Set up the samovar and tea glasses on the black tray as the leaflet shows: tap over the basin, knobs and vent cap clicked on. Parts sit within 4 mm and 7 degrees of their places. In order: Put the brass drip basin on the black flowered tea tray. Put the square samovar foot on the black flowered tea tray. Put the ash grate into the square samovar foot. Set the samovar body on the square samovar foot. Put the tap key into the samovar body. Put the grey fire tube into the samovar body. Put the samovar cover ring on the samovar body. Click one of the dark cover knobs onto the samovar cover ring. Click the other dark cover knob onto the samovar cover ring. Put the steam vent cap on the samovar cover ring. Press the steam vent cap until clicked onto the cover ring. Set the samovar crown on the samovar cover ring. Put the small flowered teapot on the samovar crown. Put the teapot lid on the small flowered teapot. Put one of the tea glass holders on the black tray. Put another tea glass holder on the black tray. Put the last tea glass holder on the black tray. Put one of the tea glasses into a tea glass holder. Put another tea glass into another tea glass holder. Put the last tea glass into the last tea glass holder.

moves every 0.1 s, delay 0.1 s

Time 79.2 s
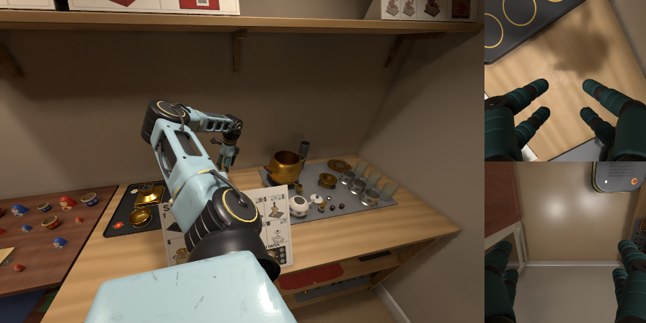C536 R595562124500600500479500598112t519434631i519566631m481566631r481434631e520517112 L484618404484599505534501594036t519526631i519474631m481474631r481526631e456538339 E578536

L568490501499495496500e529518520
L568490501499495496500
L569490501499495495500
L568489501499495495500
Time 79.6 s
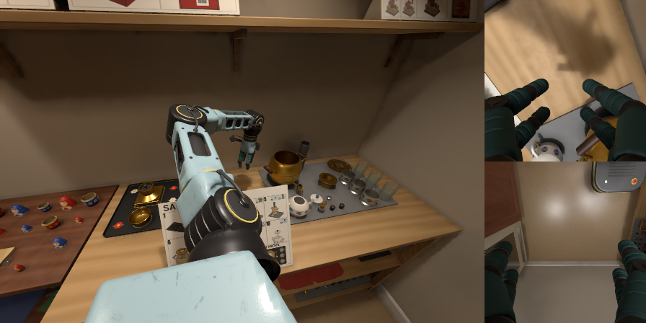C536 R595562124500600500479500598112t519434631i519566631m481566631r481434631e520517112 L507614405488599503528500596036t519526631i519474631m481474631r481526631e466543346 E578536

L568489501499494495500
L568490501499494495500
L567491501499494495500
L565492501500495495500
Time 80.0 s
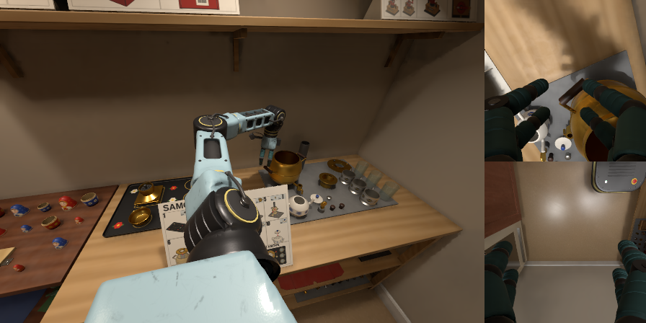C536 R595562124500600500479500598112t519434631i519566631m481566631r481434631e520517112 L531610405493600501522501598036t519526631i519474631m481474631r481526631e480552351 E578536

L557495501500495496500
L547499500501496496500
L532501500
L517501500
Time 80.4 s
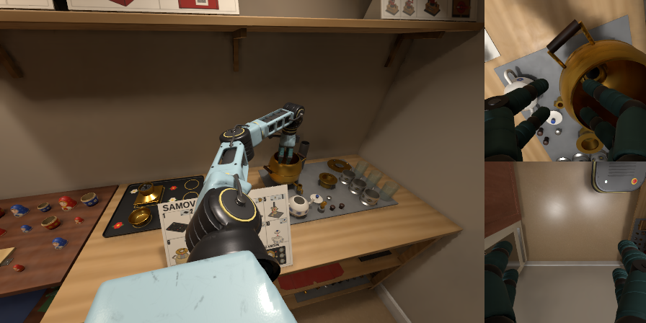C536 R595562124500600500479500598112t519434631i519566631m481566631r481434631e519517112 L549609406498600499517501599036t519526631i519474631m481474631r481526631e498561352 E578536

hold
hold
hold
hold
